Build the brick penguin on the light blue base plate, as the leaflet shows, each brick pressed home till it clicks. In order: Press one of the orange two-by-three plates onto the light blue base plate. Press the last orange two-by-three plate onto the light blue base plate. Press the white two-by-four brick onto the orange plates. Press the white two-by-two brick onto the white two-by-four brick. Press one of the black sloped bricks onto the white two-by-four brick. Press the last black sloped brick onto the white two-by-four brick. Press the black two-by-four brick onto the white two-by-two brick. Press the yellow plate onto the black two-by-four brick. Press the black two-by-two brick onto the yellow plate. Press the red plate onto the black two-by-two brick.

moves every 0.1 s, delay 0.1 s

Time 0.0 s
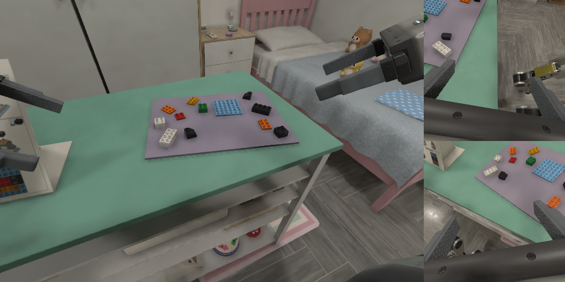C542 R546537329429561535548506588110e614563281 L442546306575562524526507404110e385557239

hold
B500500497
B500500491
B500500482
B500500472
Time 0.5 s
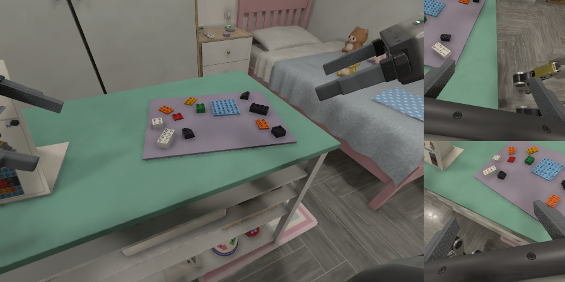C542 R546537329429561535548506588110e614563281 L442546306575562524526507404110e385557239

R501500500 B500500463
L501500500 B500500454
B500500447
L501500501 B500500440
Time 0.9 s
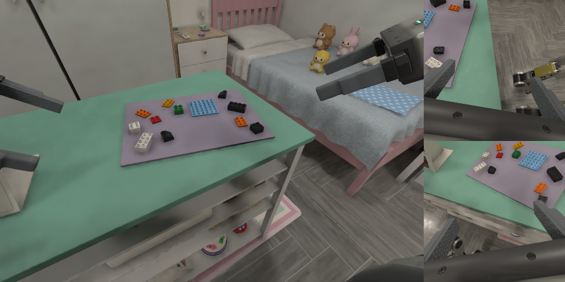C542 R546537329429561535548506588110e614563280 L443546306575562524526507404110e385557239

B500500434
R501500499 B500500429
B500500425
B500500422
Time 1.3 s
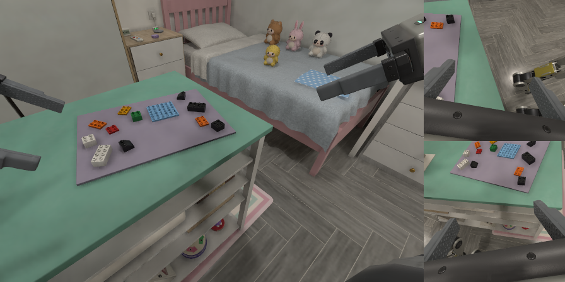C542 R547537329429561535548506588110e614563280 L443547306575562524526507404110e385557239

B500500420
B500500419
B500500419
B500500421
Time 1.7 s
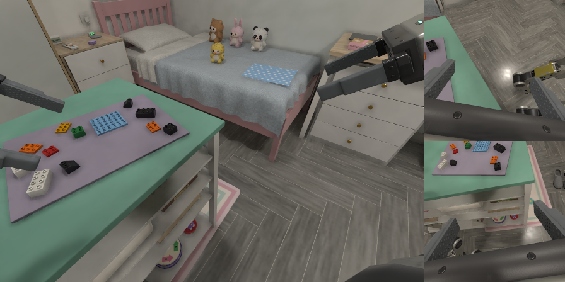C542 R547537329429561535548506588110e614563280 L443547306575562524526507404110e385557239

B500500423
B500500427
B500500431
B500500437
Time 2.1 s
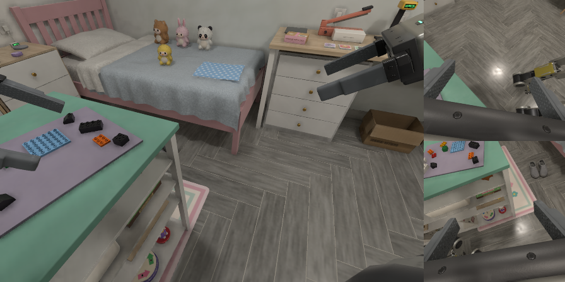C542 R547537329429561535548506588110e614563280 L443546306575562524526507404110e385557239

B500500443
B500500450
R499500501 B500500458
B500500467
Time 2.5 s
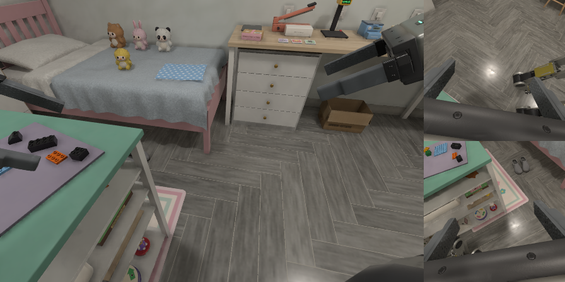C542 R547537329429561535548506588110e613563282 L443546306575562524526507404110e385557237

L499500499 B500500476
B500500485
R499500500 B501500493
B510500499
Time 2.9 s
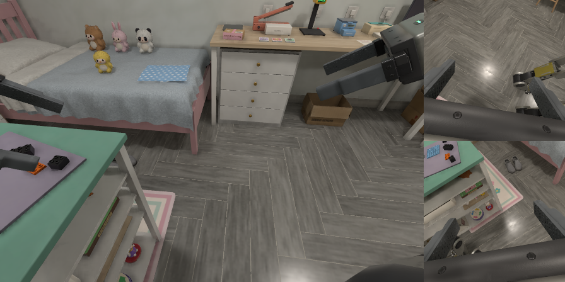C542 R546537329429561535548506588110e614563281 L443546306575562524526507404110e385557239

B525500501
B538500500
B543500499
B539500499
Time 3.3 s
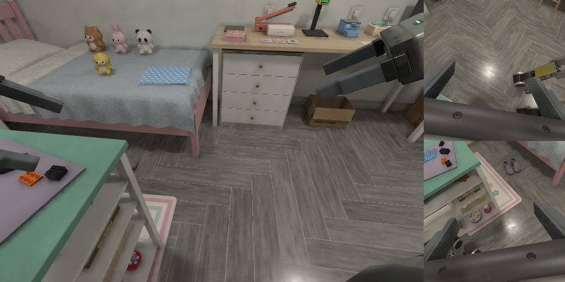C542 R546537329429561535548506588110e615563278 L443547306575562525526507404110e386557236

B525500500
B509500501
B499500505
B497500511
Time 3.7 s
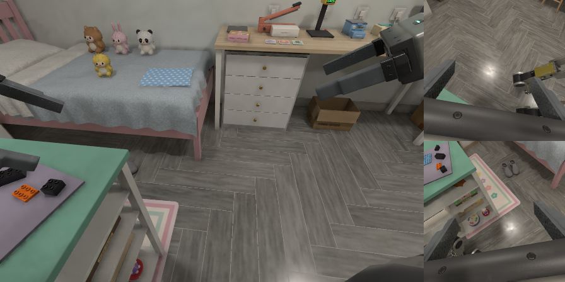C542 R546537329429561534548506588110e614563281 L443546306575562524526507404110e385557239

B499500518
B500500524
R499500500 L499500500 B501500530
B501500536
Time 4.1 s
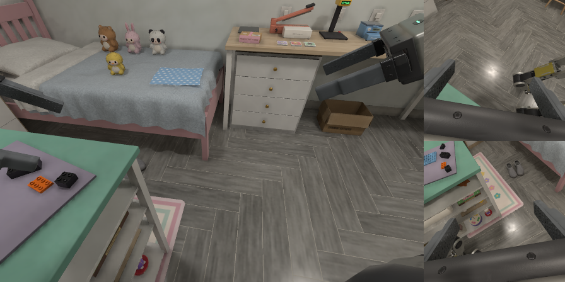C542 R546537329429561534548506588110e614563281 L442546306575562525526507404110e385557239

B500500542
B500500548
R500500500 L500500499 B500500554
B500500558
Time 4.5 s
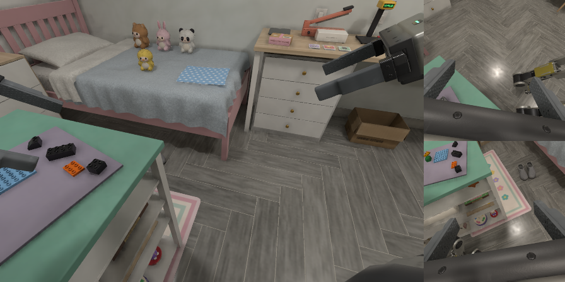C542 R546537329429561534548506588110e614563281 L442546306575562525526507404110e385557239

B500500563
B500500567
R499500500 L499500500 B500500571
B500500574
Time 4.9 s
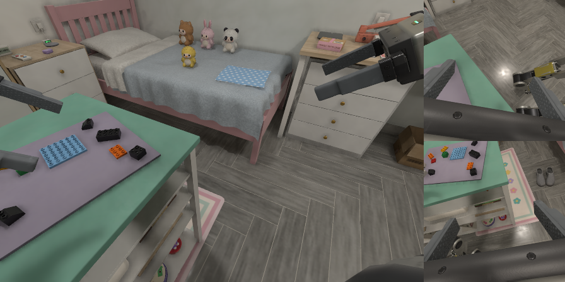C542 R546538330429561534548506588110e614562281 L442547306575562525526507404110e385557238

B500500577
B500500579
B500500582
B500500583
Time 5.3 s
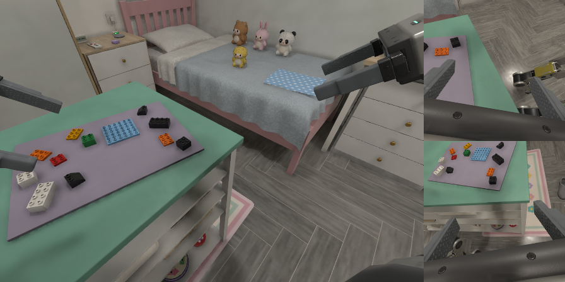C542 R546538330429561534548506588110e614562281 L442546306575562525526507404110e385557238

B500500584
B500500585
B500500585
B500500584
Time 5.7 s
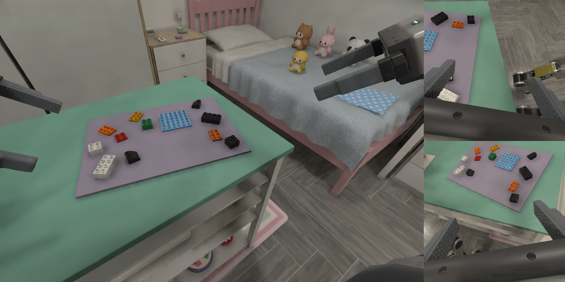C542 R546538330429561534547506588110e614562281 L442546306575562525526507404110e385557238

B500500583
B500500581
B500500579
B500500577
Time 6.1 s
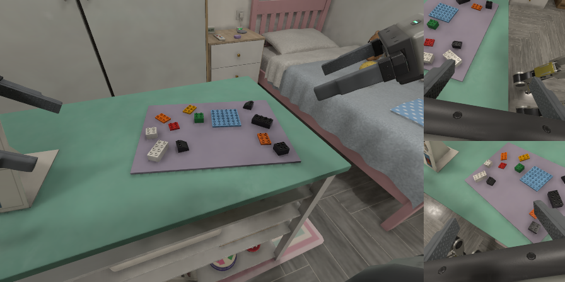C542 R546538330429561534548506588110e616562277 L442546306575562525526507404110e385557242

B500500574
B500500570
B500500567
B500500563
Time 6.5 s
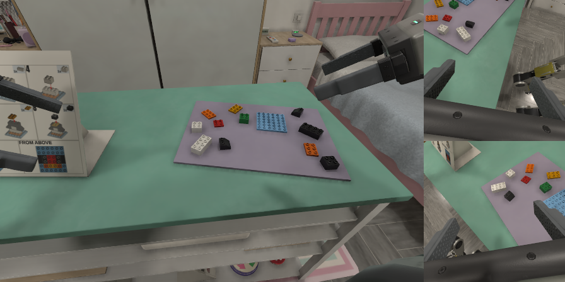C542 R546538330429561534548506588110e614562281 L442546306575562525526507404110e385557238

B500500558
L501500500 B500500552
R501500500 B500500547
B500500542
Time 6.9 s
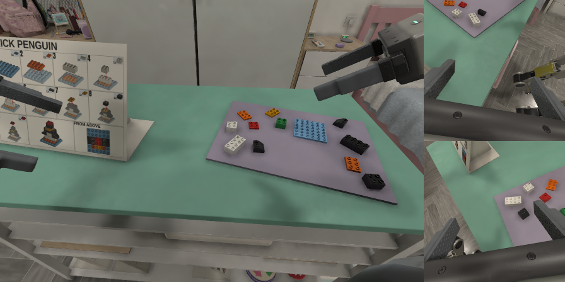C542 R546538330429561534548506588110e614562281 L442546306575562525526507404110e385557238

B500500536
B500500529
B500500523
B500500517
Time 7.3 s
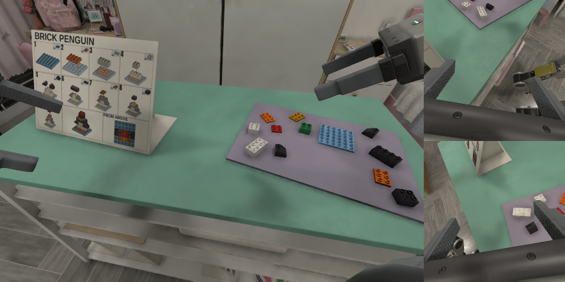C542 R546538330429561534548506588110e614562281 L442546306575562525526507404110e385557238

R501500499 L501500501 B500500511
hold
hold
hold
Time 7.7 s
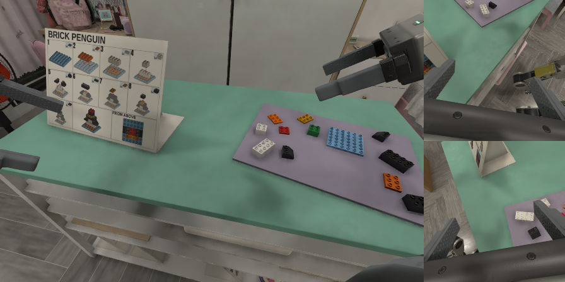C542 R546538329429561535548506588110e614563281 L443546306575562524526507404110e385557239

hold
R509501500498508499500
R518502501496516498500
R526506500495518498500
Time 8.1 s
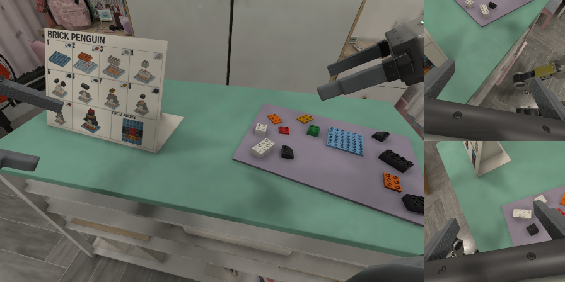C542 R550538329434563541558507581110e614564280 L443546306575562524526507404110e385557239

R531512500495518498500
R533516499495519497500e501511480
R532518499495519497500e505506472
R530520499495518497500e506504468
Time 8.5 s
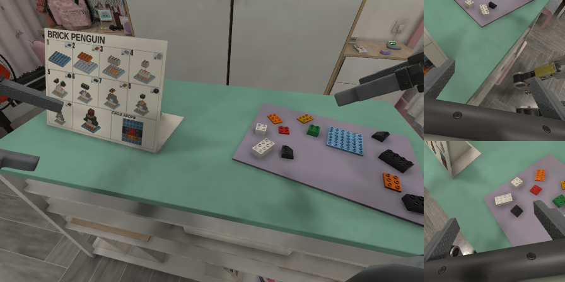C542 R564544329449569552578511562110e614568271 L443546306575562524526507404110e385557239

R530522499495518497500e505503467
R530522499495518497500e503503469
R529522499495518498500e502502468
R528523498495519498500e499503472
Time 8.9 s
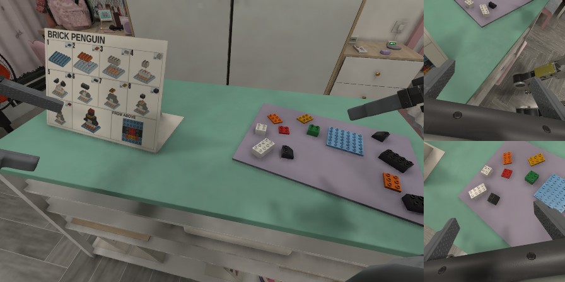C542 R577554329467574558592511537110e616570257 L443546306575562524526507404110e385557239

R528523498496519497500
R528524498496518497500
R528524498495518497500
R528524497495519498500
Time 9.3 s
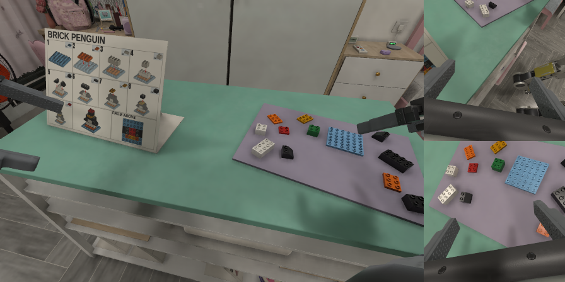C542 R587563328484578560599510513110e614572250 L443547306575562524526507404110e385557239

R528524497495519498500
R527525497495518497500
R527524497495518497500
R526523496495518498500
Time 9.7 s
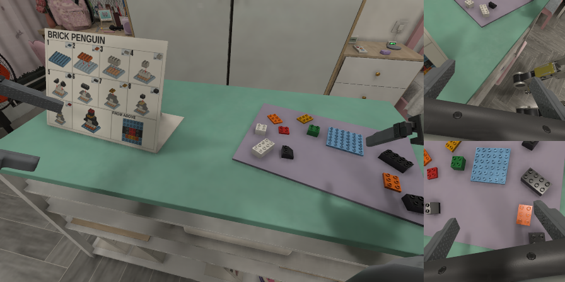C542 R599574327504583556599506485110e612574243 L443547306575562524526507404110e385557239

R525521496495518498500
R520516497496516497500
R514510497497513498500
R507505498498508499500
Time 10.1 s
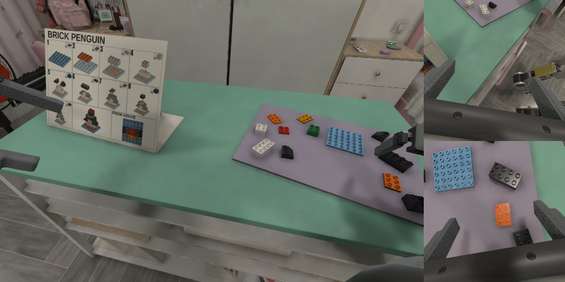C542 R610582325521586546591501458110e612574240 L443547306575562524526507404110e385557239

hold
hold
hold
R501517500500501500460
R501534499500502500460
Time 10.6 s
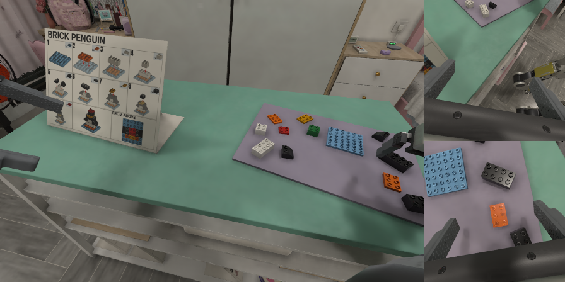C542 R610583325522586545590500456109e611574240 L443547306575562524526507404110e385557239

R501535499500502500460
R500526500500501500480e494503488
R500514500
hold
